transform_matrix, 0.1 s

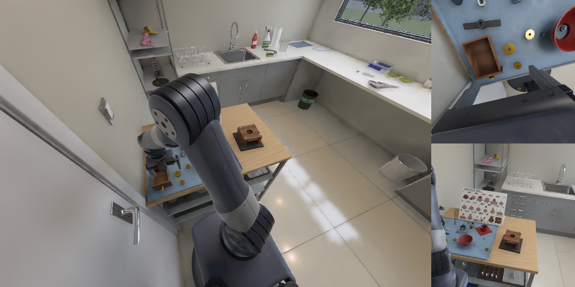R 425 212 130, 0 -1 -100, -2 -100 1, 110. Base. Camera 13 125 747, 60 -24 -76, -38 -93 0
matrix: 1.000 -0.025 -0.001 0.425 -0.025 -1.000 -0.013 0.212 -0.001 0.013 -1.000 0.130; gripper: 0.110
base: 0.000 0.000 0.000

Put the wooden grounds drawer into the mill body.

matrix: 1.000 -0.030 0.000 0.410 -0.030 -1.000 -0.007 0.251 0.000 0.007 -1.000 0.105
